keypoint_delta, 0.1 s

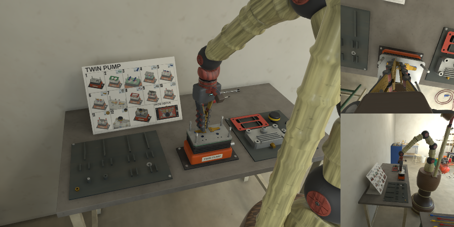R 131 641 815, 0 100 -1, 88 1 47, 8. Base. Camera 1582, 0 59 81, 100 0 0

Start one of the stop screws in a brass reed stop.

R500505500503500502495499498 B500500500
